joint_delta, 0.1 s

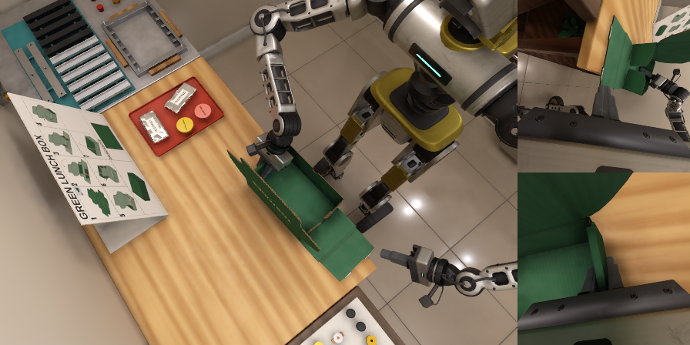R joints 62 37 -88 103 -138 70 68, 481 -118 23, 42 5 -90, 11 -99 -1, 14. L joints 19 85 -65 105 -15 30 -41, 344 283 32, 38 -75 -54, 4 -57 82, 0. Torso joints 477. Base. Camera 719 194 1038, -21 -29 -93, -81 58 0

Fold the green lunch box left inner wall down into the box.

R484499489500446488528500 L498480498474495507495500 T499
